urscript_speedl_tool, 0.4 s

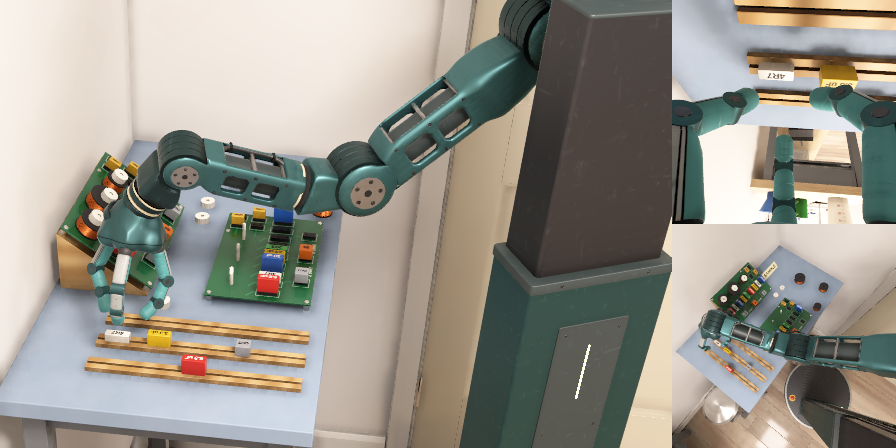R -245 879 1174, -9 93 -37, 84 -12 -52, 49, tips 0 -33 152, 29 17 153, -28 16 152. Base. Camera 949, 4 52 85, 100 -7 0

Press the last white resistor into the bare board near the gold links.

speedl(in_tool([-0.006, -0.015, 0.032, 0.01, 0.00, 0.00]), a=5)
rq_move(170)
set_thumb([0.000, 0.000, 0.000])
set_index([0.000, 0.000, 0.000])
set_middle([0.000, 0.000, 0.000])
set_base([0.000, 0.000, 0.000])
